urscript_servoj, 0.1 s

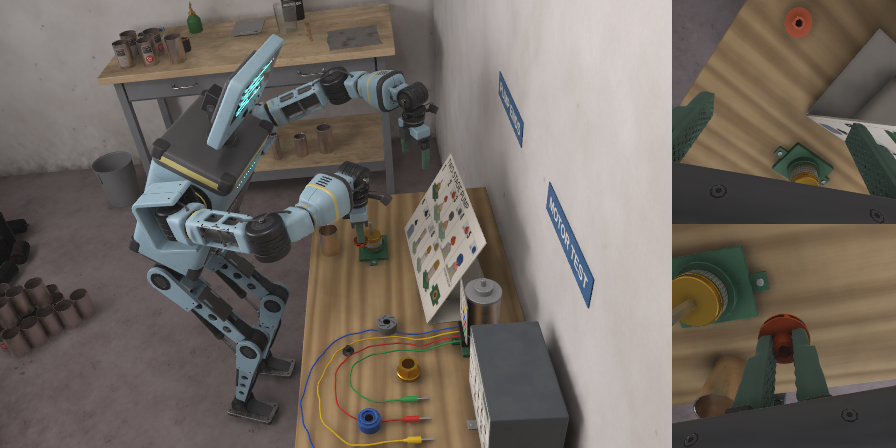R joints 128 22 -92 89 98 -92 48, 533 -79 133, 0 -1 -100, 32 -95 0, 15. L joints 139 26 -103 60 -73 95 -106, 639 235 212, 0 0 -100, 66 -75 0, 110. Torso joints 373. Base. Camera 972 -1397 1256, -29 74 -61, 95 27 -12
servoj([2.2413, 0.3835, -1.6126, 1.5545, 1.7159, -1.5974, 0.8401]) # right
rq_move(219) # right
servoj([2.4321, 0.4578, -1.8010, 1.0390, -1.2687, 1.6668, -1.8583]) # left
rq_move(0) # left
set_torso([0.373])
set_base([0.000, 0.000, 0.0000])

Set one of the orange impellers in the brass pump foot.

servoj([2.2889, 0.2561, -1.6038, 1.4370, 1.7613, -1.6224, 0.8791]) # right
rq_move(255) # right
servoj([2.4371, 0.4577, -1.7984, 1.0377, -1.2684, 1.6709, -1.8587]) # left
set_torso([0.371])
